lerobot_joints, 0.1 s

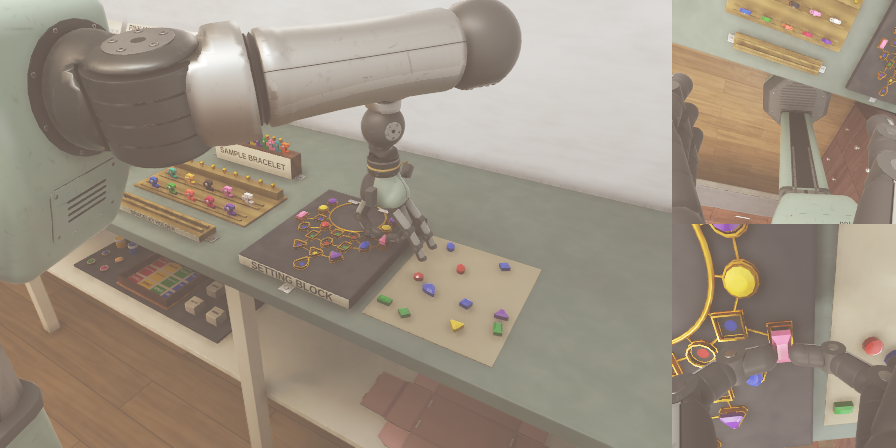R joints 99 55 -120 101 -70 -1 -122, 497 -365 40, -1 -6 -100, -24 -97 6, 7, tips 0 -14 129, 23 90 139, 0 11 131, -23 89 139. L joints 152 4 -140 72 -85 69 -139, 542 142 495, 0 0 -100, 0 -100 0, 126, tips 0 76 145, 23 -74 147, 0 -74 147, -23 -74 147. Torso joints 728. Base. Camera -313 -558 589, 80 29 -53, 33 -94 -1
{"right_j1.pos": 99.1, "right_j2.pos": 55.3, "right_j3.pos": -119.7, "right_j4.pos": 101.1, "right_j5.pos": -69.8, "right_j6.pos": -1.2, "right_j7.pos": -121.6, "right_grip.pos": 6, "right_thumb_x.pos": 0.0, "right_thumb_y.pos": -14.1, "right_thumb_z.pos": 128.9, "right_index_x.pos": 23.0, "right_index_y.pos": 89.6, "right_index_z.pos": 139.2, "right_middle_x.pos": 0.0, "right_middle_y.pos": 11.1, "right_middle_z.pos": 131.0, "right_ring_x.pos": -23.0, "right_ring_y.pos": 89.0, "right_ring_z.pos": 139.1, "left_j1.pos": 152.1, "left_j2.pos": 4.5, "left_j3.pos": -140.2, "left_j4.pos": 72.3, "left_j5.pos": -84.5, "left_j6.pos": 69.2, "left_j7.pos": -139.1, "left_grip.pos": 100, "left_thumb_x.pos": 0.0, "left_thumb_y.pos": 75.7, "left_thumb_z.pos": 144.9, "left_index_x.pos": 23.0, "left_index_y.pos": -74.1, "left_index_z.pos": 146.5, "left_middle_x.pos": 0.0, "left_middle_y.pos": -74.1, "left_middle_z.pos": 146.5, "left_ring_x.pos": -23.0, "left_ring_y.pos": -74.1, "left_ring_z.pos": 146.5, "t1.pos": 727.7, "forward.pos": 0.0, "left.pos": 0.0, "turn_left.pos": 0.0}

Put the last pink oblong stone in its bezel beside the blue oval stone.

{"right_j1.pos": 98.8, "right_j2.pos": 55.3, "right_j3.pos": -119.8, "right_j4.pos": 101.0, "right_j5.pos": -69.6, "right_j6.pos": -1.3, "right_j7.pos": -121.6, "right_grip.pos": 0, "right_thumb_x.pos": 0.0, "right_thumb_y.pos": -12.5, "right_thumb_z.pos": 127.7, "right_index_x.pos": 23.0, "right_index_y.pos": 89.5, "right_index_z.pos": 139.3, "right_middle_x.pos": 0.0, "right_middle_y.pos": 7.3, "right_middle_z.pos": 129.3, "right_ring_x.pos": -23.0, "right_ring_y.pos": 89.4, "right_ring_z.pos": 138.9, "left_j1.pos": 152.1, "left_j2.pos": 4.5, "left_j3.pos": -140.2, "left_j4.pos": 72.3, "left_j5.pos": -84.5, "left_j6.pos": 69.2, "left_j7.pos": -139.1, "left_grip.pos": 100, "left_thumb_x.pos": 0.0, "left_thumb_y.pos": 75.7, "left_thumb_z.pos": 144.9, "left_index_x.pos": 23.0, "left_index_y.pos": -74.1, "left_index_z.pos": 146.5, "left_middle_x.pos": 0.0, "left_middle_y.pos": -74.1, "left_middle_z.pos": 146.5, "left_ring_x.pos": -23.0, "left_ring_y.pos": -74.1, "left_ring_z.pos": 146.5, "t1.pos": 727.7, "forward.pos": 0.1, "left.pos": 0.0, "turn_left.pos": 0.0}
